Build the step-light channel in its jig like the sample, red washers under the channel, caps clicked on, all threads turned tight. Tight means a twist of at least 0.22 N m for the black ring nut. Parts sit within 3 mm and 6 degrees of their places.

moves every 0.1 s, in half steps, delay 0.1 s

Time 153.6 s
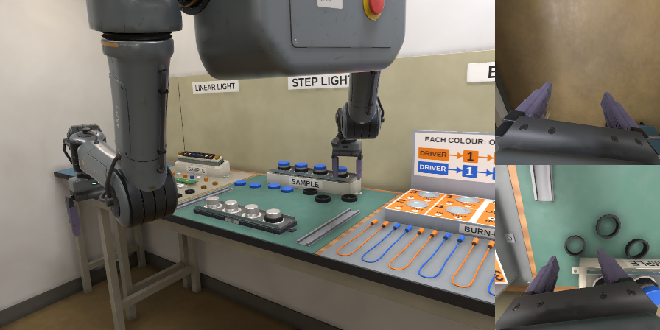C512 R587588593499600500411499546073e573524504 L405578475500600500422500437094e456536401

R502554499
R500540500
R501522502
hold
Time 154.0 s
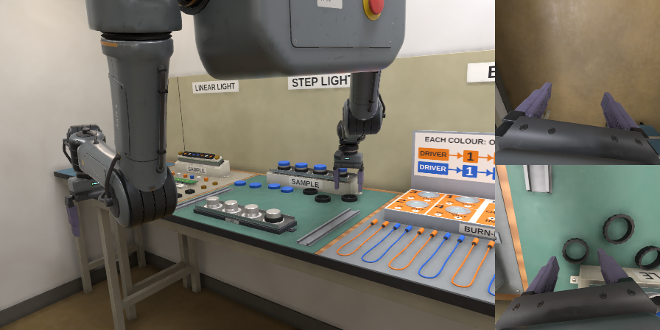C512 R588598593499600500410499544073e575522506 L405578475500600500422500437094e456536401

hold
hold
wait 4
R497502499
hold
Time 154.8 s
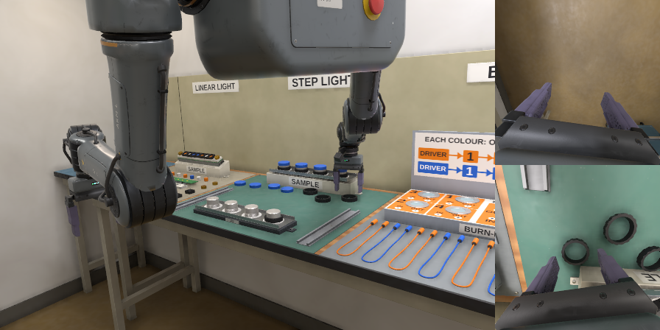C512 R588599593499600500410499544073e575522506 L405578475500600500422500437094e456536401

hold
hold
R503504497
R504510494499500498500
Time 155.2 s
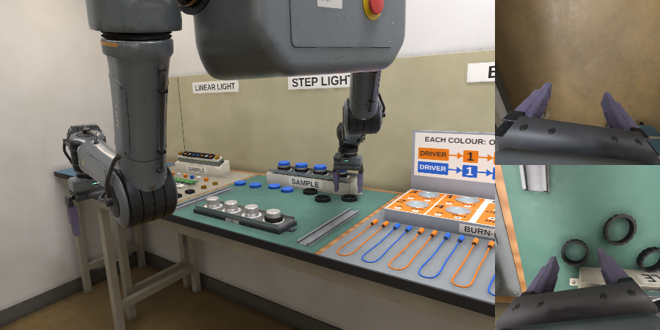C512 R588600593499600500410499544073e575522506 L405578475500600500422500437094e456536401

R504520494
R501526497
R500520500
R500512500
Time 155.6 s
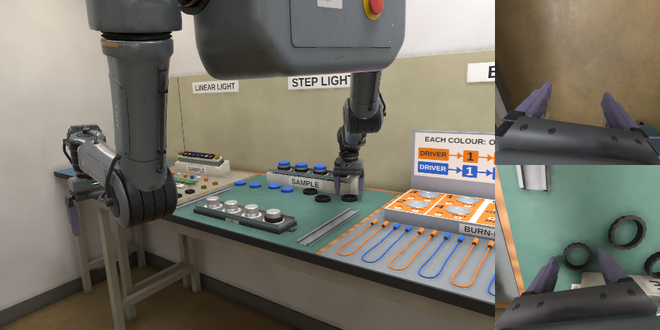C512 R588604592500600499410500544073e575522507 L405578475500600500422500437094e456536401

hold
hold
R500500500500500500478
R500500500
hold
